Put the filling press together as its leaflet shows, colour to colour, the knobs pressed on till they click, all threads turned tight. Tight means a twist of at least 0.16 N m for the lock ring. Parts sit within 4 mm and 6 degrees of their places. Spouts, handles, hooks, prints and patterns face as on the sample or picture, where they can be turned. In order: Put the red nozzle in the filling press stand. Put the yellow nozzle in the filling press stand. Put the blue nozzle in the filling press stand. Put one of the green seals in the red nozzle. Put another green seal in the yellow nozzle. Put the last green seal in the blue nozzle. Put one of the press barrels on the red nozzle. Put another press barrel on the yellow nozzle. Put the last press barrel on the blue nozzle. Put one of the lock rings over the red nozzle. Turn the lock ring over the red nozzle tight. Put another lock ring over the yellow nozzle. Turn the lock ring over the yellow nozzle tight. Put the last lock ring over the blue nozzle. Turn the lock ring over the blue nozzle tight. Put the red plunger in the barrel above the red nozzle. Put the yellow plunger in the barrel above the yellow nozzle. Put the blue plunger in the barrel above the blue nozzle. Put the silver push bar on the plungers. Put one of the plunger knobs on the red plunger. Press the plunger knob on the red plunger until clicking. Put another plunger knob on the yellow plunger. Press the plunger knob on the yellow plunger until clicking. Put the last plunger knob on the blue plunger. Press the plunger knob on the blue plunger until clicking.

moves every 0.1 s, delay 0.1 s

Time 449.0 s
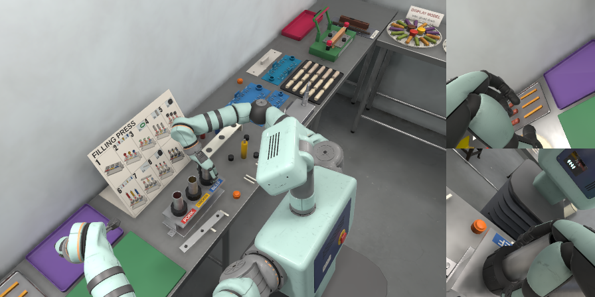C549 R488771456501600499571498429047t505509604i522567605m506569606e537726493 L414717349500600500594500465021t514484590i514438592m505463563e480689283

hold
R501501500500505500500t511517498i498493499m499493498
R501499500500507500500t504506500i499498500m500498500
Rt500499500i500501500m500501500
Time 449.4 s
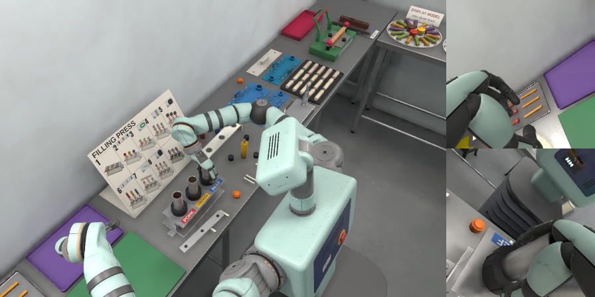C549 R487771456501600499569499427047t505509604i522568605m506569605e537727493 L413717349500600500594500465021t514484590i514438592m505463563e480689283

R501500500500501499500t500498500i500501500m500501500
R501499500500490499500t501498500i500501500m500501500
R501498499500478499500t501498500i500502500m500502500
R501498499500466499500t502495500i500507500m500506500
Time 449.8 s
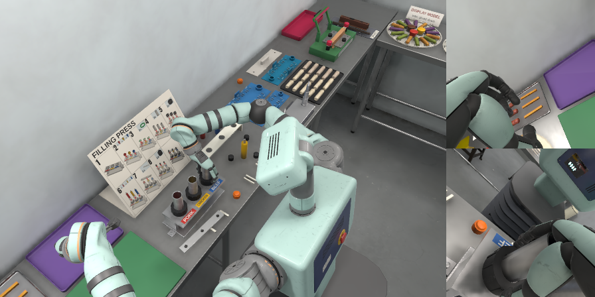C549 R488771456501600499576498435052t505506604i522570605m507571606e536726493 L414717349500600500594500465021t514484590i514438592m505463563e480689283

R501497499500458500500t504495501i499507500m499507500
R501496500500454500500t505496501m499504500
R502496500500454500500t505498501i499502500
R502497500500461500500t504501500i499500500
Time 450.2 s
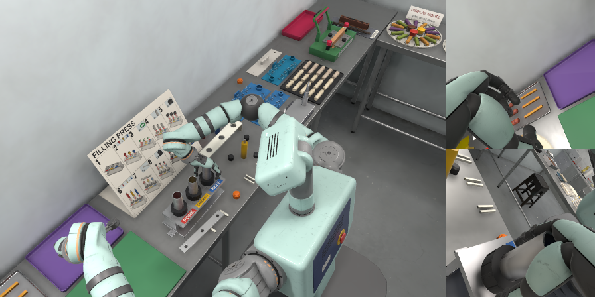C549 R487770456502600500600498493064t509501605i521577606m506577606e528712484 L413717349500600500594500465021t514484590i514438592m505463563e480689283

R502497500500471500500
R502489500500483500500
R502478500
R501468500
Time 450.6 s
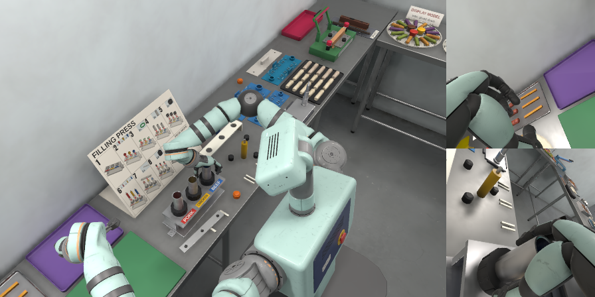C549 R488767456502600501595498530062t512502605i520577606m506577606e526703478 L413717349500600500594500465021t514484590i514438592m505463563e480689283

R501464500
R502467499
R502473500
R502484500
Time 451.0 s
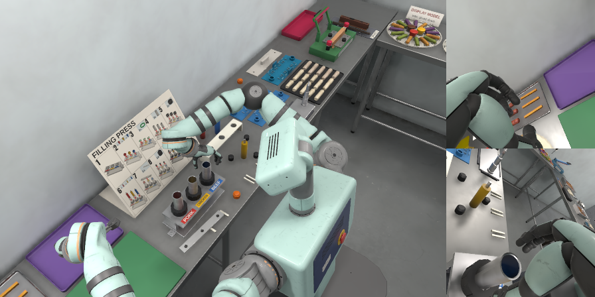C549 R488753455502600501595498530062t512502605i520577606m506577606e528693475 L414717349500600500594500465021t514484590i514438592m505463563e480689283

hold
hold
hold
hold
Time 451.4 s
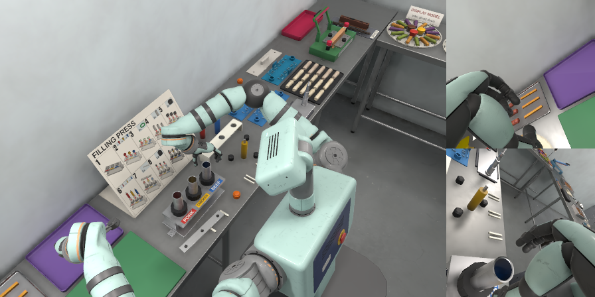C549 R487751455502600501595498530062t512502605i520577606m506577606e529690474 L413717349500600500594500465021t514484590i514438592m505463563e480689283

hold
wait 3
R501501507500497500500t501504500i500496500m500495500
R500502515500493500500
R499503524500490500500t500504500i500496500m500495500
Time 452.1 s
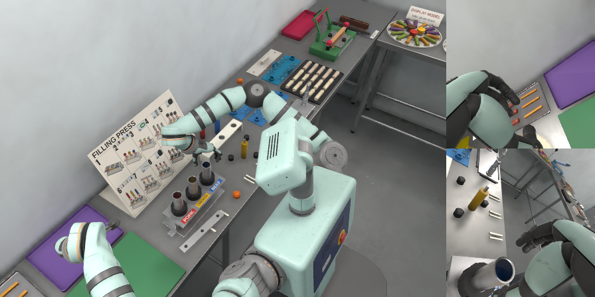C549 R487751457502600501595498532060t512503605i520576606m506576606e529690474 L413717349500600500594500465021t514484590i514438592m505463563e480689283

R499504530500487501500t500500499i500501500m500500499e506501508
R498505535500484501500t500506500i500498500m500497499
R498506538500483500500t500501500m500498500
R498506539500483500500t500505500i500498500
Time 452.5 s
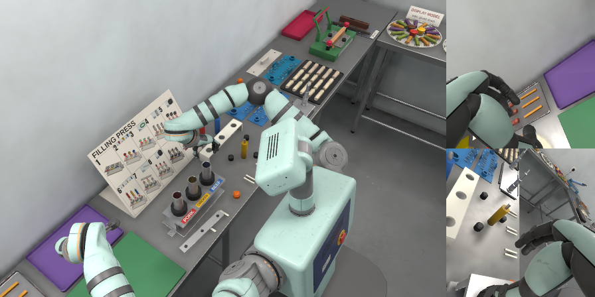C549 R486754469502600500587498549053t513507604i520573606m506572605e532689477 L413717349500600500594500465021t514484590i514438592m505463563e480689283

R497507539500482501500t501512499i499494500m500494499
R497507539500482501500t500499500i500499500m499500500
R497506539501482501500t500496500m500501500
R498506539501483501500
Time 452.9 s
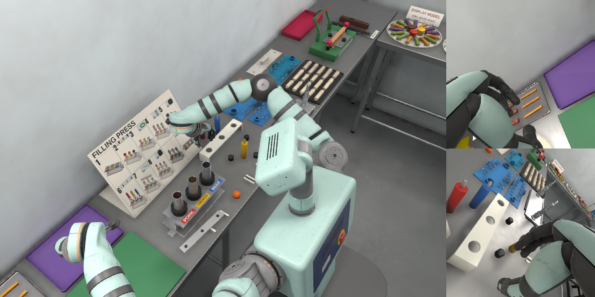C549 R484757486502600500571499570041t513515604i520569606m505567605e536690482 L413717349500600500594500465021t514484590i514438592m505463563e480689283

R498506539500483501500
R497507539500482501500t500499500
R497507540500482500500
R497506539500483501500
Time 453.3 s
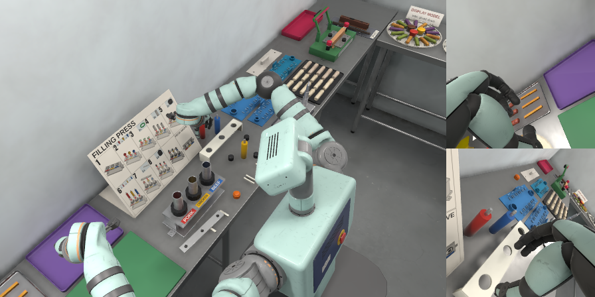C549 R482760504501600500550499587049t513509604i520570606m506570605e541692488 L413717349500600500594500465021t514484590i514438592m505463563e480689283

R497506538500483501500
R498506535500484501500
R498505531501486501500
R498503526501488501500
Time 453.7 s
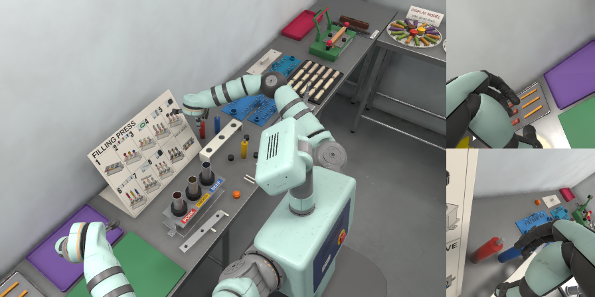C549 R481764520501600500527500596049t513508604i520570606m506570605e546696493 L413717349500600500594500465021t514484590i514438592m505463563e480689283

R499503521500490501500
R500502516500493501500
R500501511500495501500
R501500506
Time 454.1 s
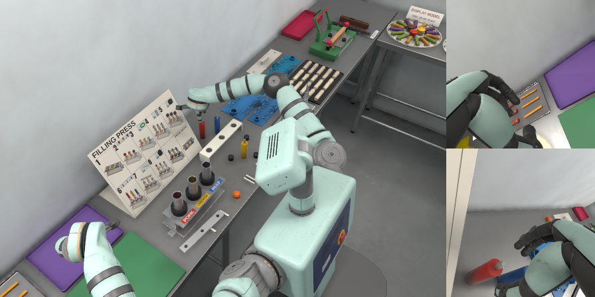C549 R479766530501600500512500599049t513508604i520570606m506570605e548699496 L413717349500600500594500465021t514484590i514438592m505463563e480689283

hold
hold
hold
hold
R501509499t500503500i500498500m500497500
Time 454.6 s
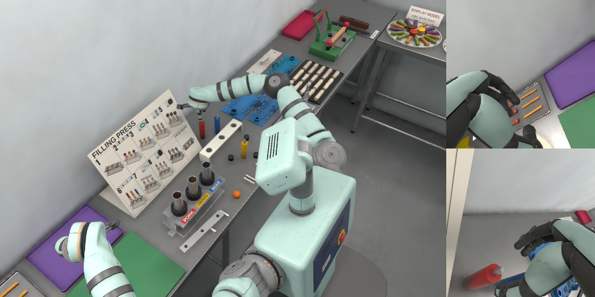C549 R479766531500600500509500600049t513508604i520570606m506570605e549700497 L413717349500600500594500465021t514484590i514438592m505463563e480689283

R500520499t500509500i500492500m500492500
R500523499t500512500i500488500m500488500
R500522500t500512500i500488500m500488500
R501516500t500501500i500499500m500499500
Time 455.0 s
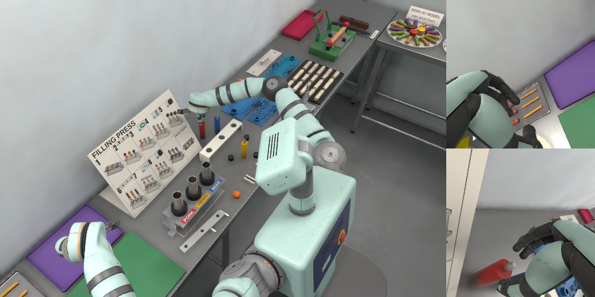C549 R479773531500600500510500600035t513515604i520563606m506563605e547704497 L413717349500600500594500465021t514484590i514438592m505463563e480689283

R502510500t500507499i500496499m500497499
R502504499t501513497i499493498m499494498
Rt501518495i499490497m499490497
Ri499492498
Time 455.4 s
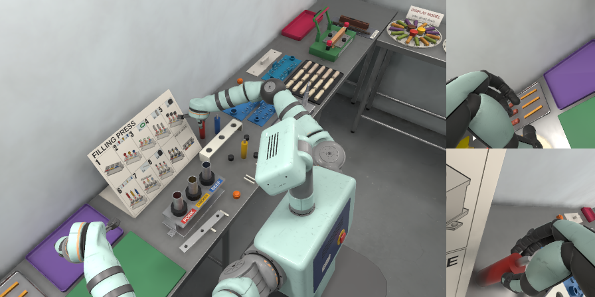C549 R479779531500600500509500600021t513523604i520557605m505557605e547707498 L413717349500600500594500465021t514484590i514438592m505463563e480689283

Ri499492498
R501497500
R501488500500499500500
R501478498
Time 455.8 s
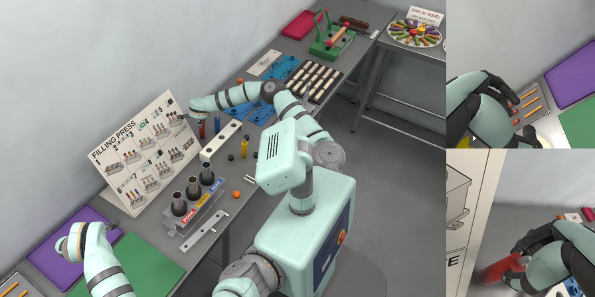C549 R479778531500600500509500600020t513524604i520556605m505556605e547707498 L413717349500600500594500465021t514484590i514438592m505463563e480689283

R500470486500498500500
R498467472500498500500
R496468461500498500500e499481492
R495472454500497500500
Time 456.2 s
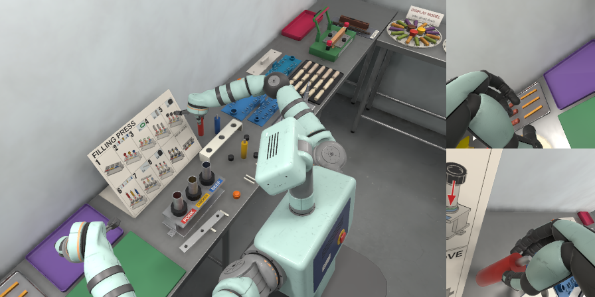C549 R478766523500600500507500600020t513524604i520556605m505556605e548699496 L414717349500600500594500465021t514484590i514438592m505463563e480689283

R494475450500497500500
R494476449500497500500
R495476449499497500500
R495476449499497499500
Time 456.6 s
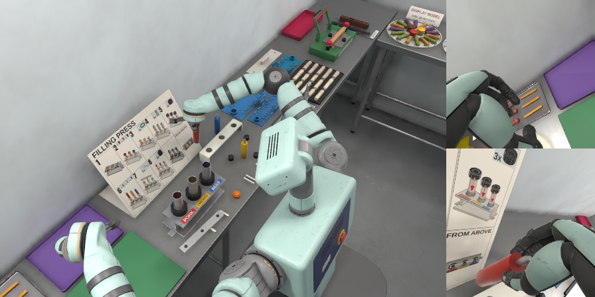C549 R475755501499600501502499600020t513524604i520556605m505556605e546690491 L413717349500600500594500465021t514484590i514438592m505463563e480689283

R494475450500497499500
R494475450500497500500
R495476450499497500500
R495476450499497500500
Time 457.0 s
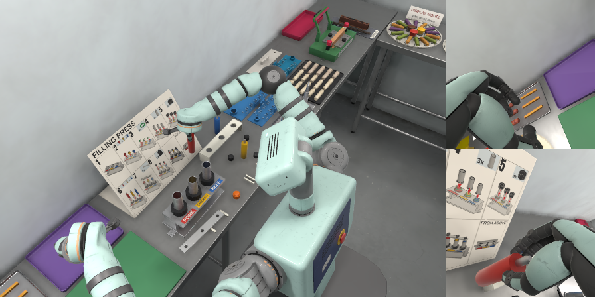C549 R472745479500600501497499600020t513524604i520556605m505556605e541682482 L413717349500600500594500465021t514484590i514438592m505463563e480689283

R495476450500497500500
R495476450500497500500
R494476450499497500500
R494476451499497500500
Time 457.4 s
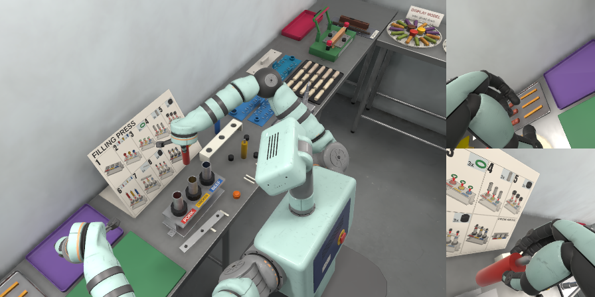C549 R469735456500600501492499600020t513524604i520556605m505556605e536675469 L413717349500600500594500465021t514484590i514438592m505463563e480689283

R495476451500497500500e487493466
R496477451500497500500
R495480453
R496487458499498500500t499514495
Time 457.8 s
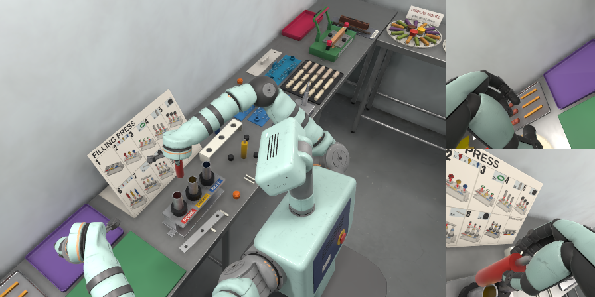C549 R466725435500600501488499599020t513524604i520556605m505556605e531671454 L413717349500600500594500465021t514484590i514438592m505463563e480689283

R498501470499497500500
R499514483500497501500
R500517493500497501500
R501513499
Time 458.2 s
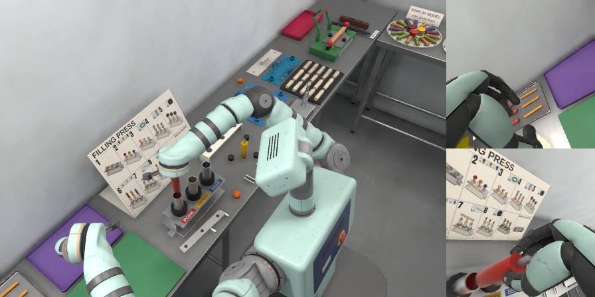C549 R465728423500600501485499599020t511524603i520556605m505556605e528672444 L413717349500600500594500465021t514484590i514438592m505463563e480689283

R502507501
Rt502514496m500492497
hold
hold
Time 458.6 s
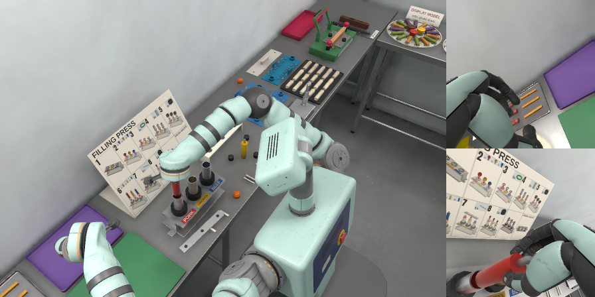C549 R464731423500600500484499599020t512524603i520556605m505556605e526674445 L413717349500600500594500465021t514484590i514438592m505463563e480689283

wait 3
R502498501
hold
hold
R501502500501500500500
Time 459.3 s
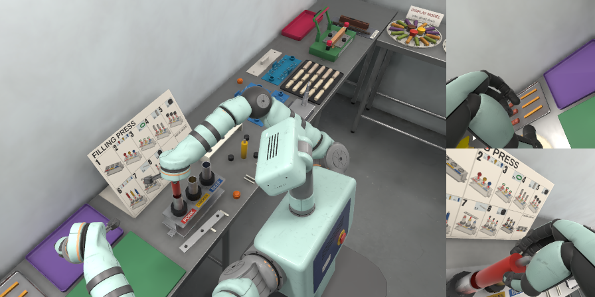C549 R464731423500600500484500599020t512524604i520556605m505556605e526674445 L413717349500600500594500465021t514484590i514438592m505463563e480689283

R501506500
R501507500501500500500
R501505500
R502504500
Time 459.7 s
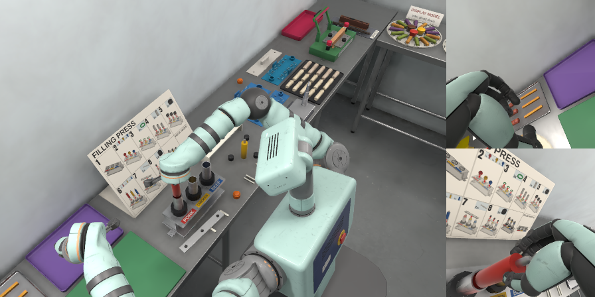C549 R464733423500600502484498599020t512524604i520556605m505556605e525675445 L413717349500600500594500465021t514484590i514438592m505463563e480689283

R502505500
R502507500
R502509500
R501516501
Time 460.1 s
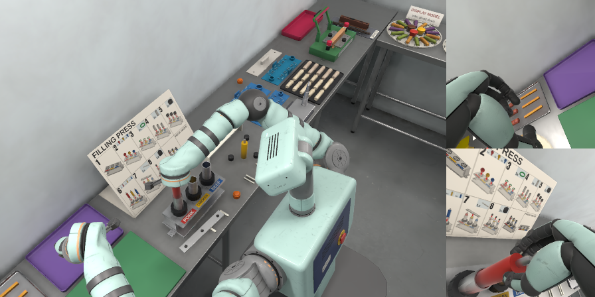C549 R464736423500600502484498599020t512524603i520556605m505556604e525676445 L414717349500600500594500465021t514484590i514438592m505463563e480689283

R501523501
R501526501
R501526500e489520506
R502522500e491517505
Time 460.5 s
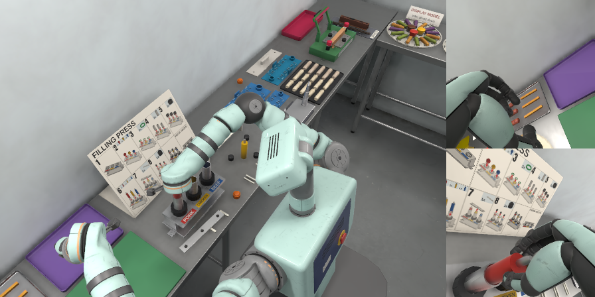C549 R464745423500600502484498599020t512524603i520556605m505556604e522680446 L414717349500600500594500465021t514484590i514438592m505463563e480690283

R502516501
R502509500
hold
hold
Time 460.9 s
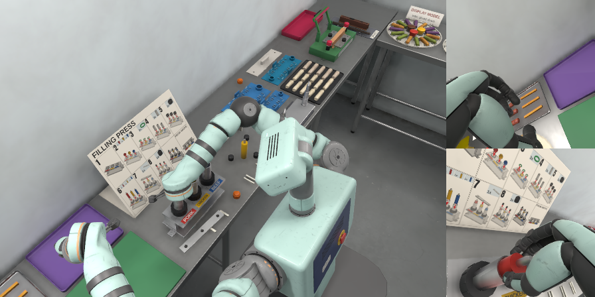C549 R464752423500600502484498599019t512524603i520556605m505556604e519685448 L413717349500600500594500465021t514484590i514438592m505463563e480689283

R501501501
Rt501511497i499494498m500494498
R501500500500502500500t501504499i500498499m500498499
R502499500500504500500t500499500i500501500m500501500
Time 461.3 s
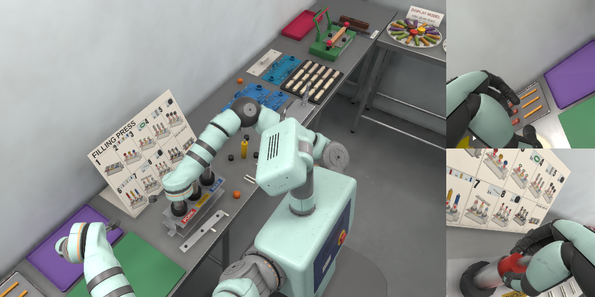C549 R464752423500600502484498599020t512524603i520555605m505556604e519685448 L414717349500600500594500465021t514484590i514438592m505463563e480690283

Rt500499500i500502500m500501500
R501497500t500498500i500502500m500502500
R501489500t500498500i500502500m500502500
R503480501500500500500t500494500i500505500m500506500
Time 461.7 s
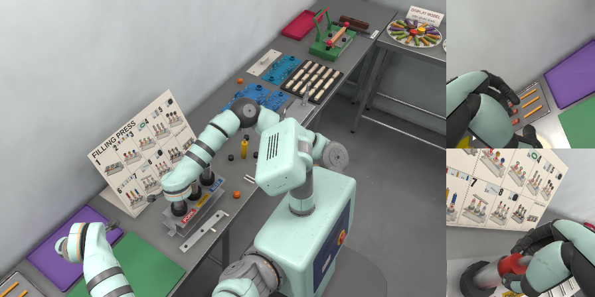C549 R464752423500600502487498599024t512521604i520558605m505558605e519685447 L413717349500600500594500465021t514484590i514438592m505463563e480689283

R507472507t501488501i500511501m500511501
R512469515
R521482526i500507500
R529498537500499500500i500503500
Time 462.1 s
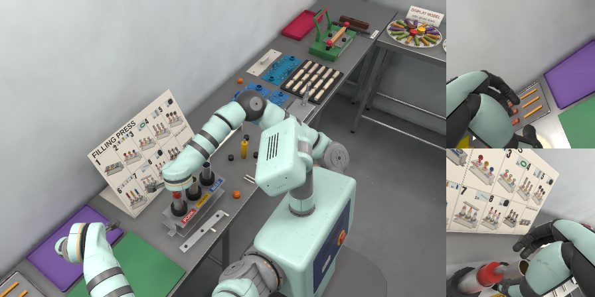C549 R466741426500600502487498599043t512512604i520567605m505567605e524678449 L413717349500600500594500465021t514484590i514438592m505463563e480689283

R531509541
R532513541
R532514540499500499500m501501500e523506541
R532514540e525508540
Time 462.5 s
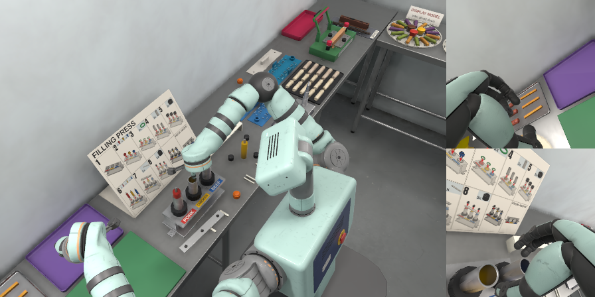C549 R479744443499600502486498599048t513509605i520570605m505569605e534675466 L413717349500600500594500465021t514484590i514438592m505463563e480689283

R532514541e528507535
R532513541e531506532
R531514540500499499500e533509531
R531513540
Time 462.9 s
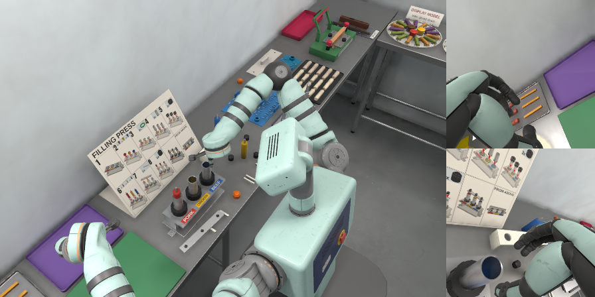C549 R493750461500600500486499599049t513509605i520570605m506570605e547678483 L413717349500600500594500465021t514484590i514438592m505463563e480689283

R531514540
R531513540
R531513539
R531513538500499500500
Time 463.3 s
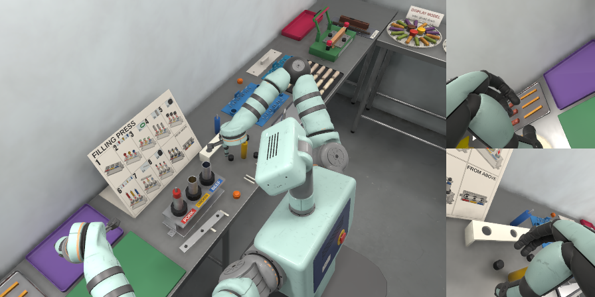C549 R506757478500600500485500599049t513509605i520570605m506570605e565683495 L413717349500600500594500465021t514484590i514438592m505463563e480690283

R529512536
R526511533
R521509527
R517507522
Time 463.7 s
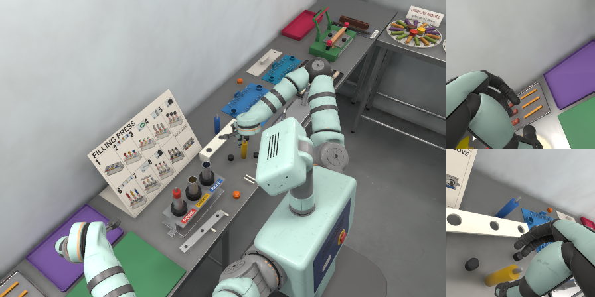C549 R518763494500600500483500599049t513509605i520570605m506570605e583689501 L414717349500600500594500465021t514484590i514438592m505463563e480690283

R513505516
R510503511
R506501505
hold
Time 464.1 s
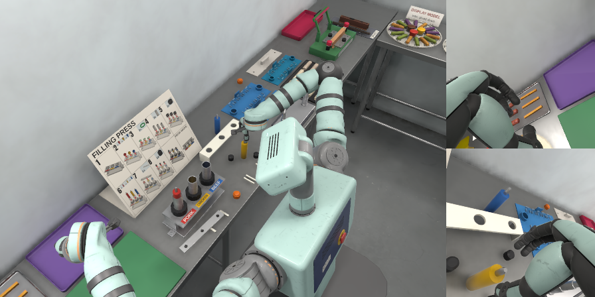C549 R524766502500600500484500599049t513509605i520570605m506570605e592692502 L414717349500600500594500465021t514484590i514438592m505463563e480690283

hold
hold
hold
R500498499
hold
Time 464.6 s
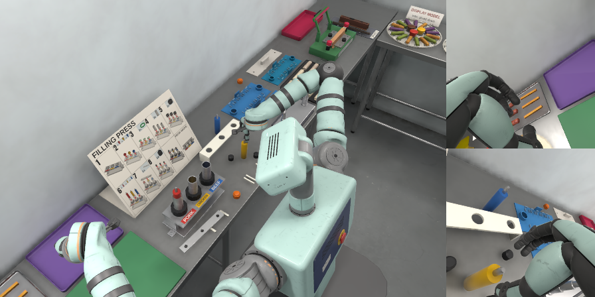C549 R524766502500600500484500599049t513509605i520570605m506570605e593693502 L414717349500600500594500465021t514484590i514438592m505463563e480690283

hold
hold
R501509500500499500500t500506500i500495500m500494500
R501520500t500511500i500489500m500489500
R501524500t500512500i500488500m500488500
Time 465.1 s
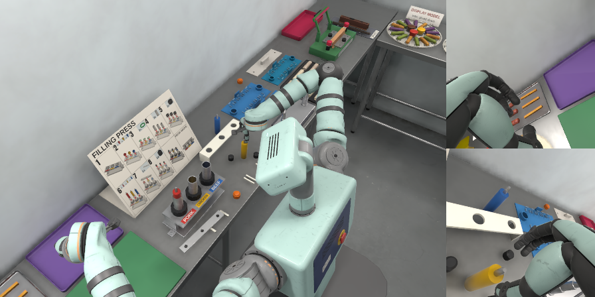C549 R524768502500600500483500599047t513510605i520569605m506569605e592693503 L414717349500600500594500465021t514484590i514438592m505463563e480690283

R502523500t500508500m500495500
R501517500t500504499i499497499m500497499
R501509499t500500499i500497500m500497500
R501503499t500499500i500499500m500499500
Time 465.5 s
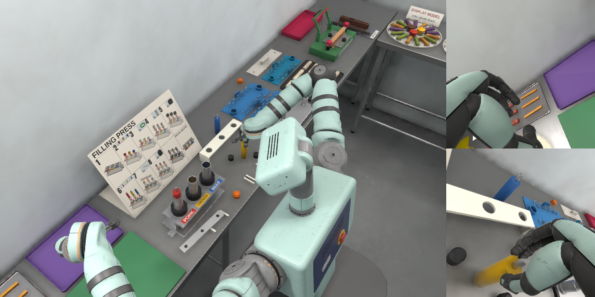C549 R524778502501600500483500599025t513521604i520558605m506559605e588697505 L413717349500600500594500465021t514484590i514438592m505463563e480690283

Rt500506499i500496499m499497499
R501499500t501514497i499494498m499494498
Rt502517495i499492498m499492497
R501497500
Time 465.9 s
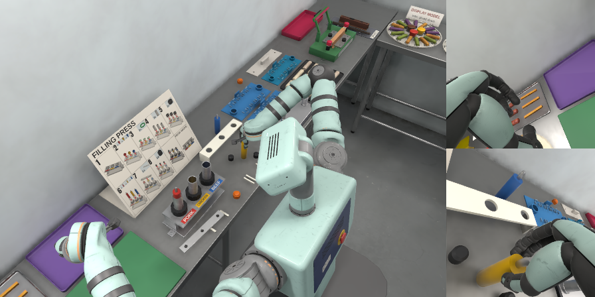C549 R524779502500600500483500599021t513523604i520555605m505556605e587697505 L414717349500600500594500465021t514484590i514438592m505463563e480690283

R501489500t501515496i499491498m500492497
R501479499
R500468495
R499461490
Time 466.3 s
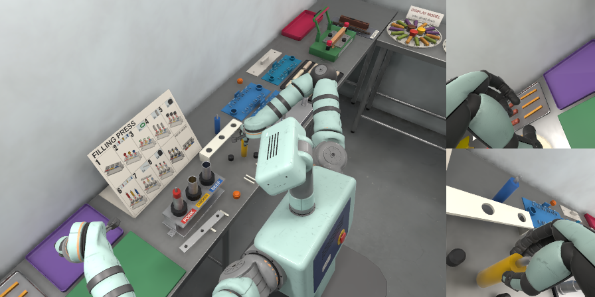C549 R524775502500600500483500599019t513523604i520555605m505556605e589696504 L413717349500600500594500465021t514484590i514438592m505463563e480690283

R495461479
R491464467e482477491
R488469459
R487473456
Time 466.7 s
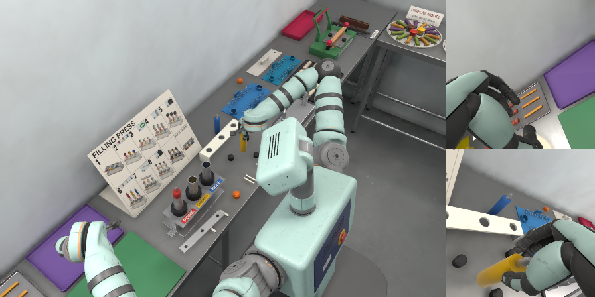C549 R521759493500600500483500598019t513523604i520555605m505556605e588688501 L414717349500600500594500465021t514484590i514438592m505463563e480690283

R486475456
R484475456
R481475458
R477474460
